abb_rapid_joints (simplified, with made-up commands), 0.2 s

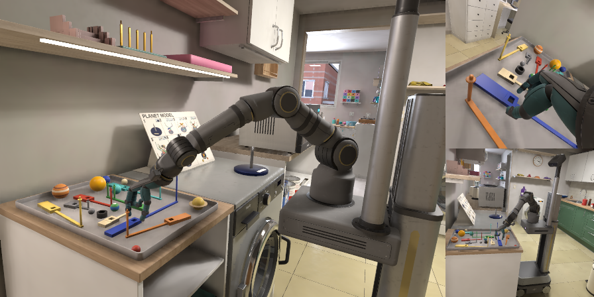R joints -46 48 3 74 -44 30 86, 498 429 28, 0 24 -97, 100 -1 0, 22, tips 13 15 104, 13 63 105, 6 37 62. Torso joints 526. Base. Camera -21 922 348, 46 -87 -18, -88 -48 5
MoveAbsJ [-46.5,48.5,2.6,73.9,-44.4,29.9,86.5], v10, fine, tool0;
g_MoveTo 22.2;
Set_thumb [12.7,15.0,104.4];
Set_index [12.5,63.0,105.3];
Set_middle [5.5,36.8,62.0];
Set_torso [526.1];
Set_base [0.0,0.0,0.0];

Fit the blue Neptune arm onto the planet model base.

MoveAbsJ [-47.2,49.9,1.5,74.0,-45.1,28.5,88.0], v60, fine, tool0;
g_MoveTo 16.5;
Set_thumb [12.7,18.3,104.4];
Set_index [12.5,58.0,105.3];
Set_middle [4.7,36.8,62.4];
